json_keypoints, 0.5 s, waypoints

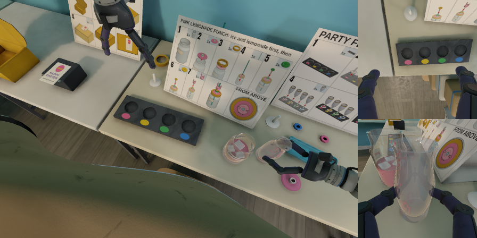R 345 -215 56, 24 89 -38, 97 -26 0, 49, tips 0 -38 145, 0 28 146. L 370 293 269, 0 0 -100, 0 -100 0, 126, tips 0 75 146, 0 -74 147. Base. Camera 81 23 582, 44 17 -88, 37 -93 0
{"right": {"points": [316.2, -322.7, 100.9, 311.6, -206.4, 55.8, 378.3, -224.3, 55.5], "thumb": [0.0, -37.8, 145.3], "index": [0.0, 27.9, 145.7]}, "left": {"points": [370.6, 292.9, 389.0, 370.4, 219.8, 269.0, 370.3, 365.9, 269.0], "thumb": [0.0, 74.6, 146.0], "index": [0.0, -74.0, 146.6]}, "base": [0.0, 0.0, 0.000]}

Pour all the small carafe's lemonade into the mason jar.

{"right": {"points": [316.1, -322.5, 100.5, 276.3, -196.8, 55.5, 413.3, -233.6, 55.0], "thumb": [0.0, -73.7, 146.0], "index": [0.0, 71.3, 147.2]}, "left": {"points": [370.8, 292.7, 389.0, 370.6, 219.6, 269.0, 370.5, 365.7, 269.0]}, "base": [0.0, 0.1, 0.000]}
